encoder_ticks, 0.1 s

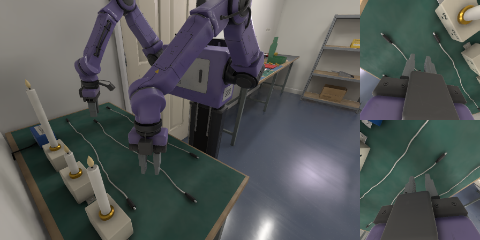R joints 156 15 -1 118 -17 -42 67, 455 -303 94, 7 -6 -100, -66 -75 0, 28. L joints 143 -7 11 95 6 -52 65, 542 156 100, 7 5 -100, 55 -83 0, 28. Torso joints 685. Base. Camera 773 421 456, -70 -51 -49, -60 80 3
3824,2216,2039,3392,1853,1573,2815,28,3671,1973,2169,3125,2120,1462,2782,28,685,0,0,2048

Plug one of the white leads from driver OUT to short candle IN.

3791,2212,1976,3346,1877,1592,2857,28,3643,1923,2142,3091,2154,1471,2875,28,685,0,0,2048
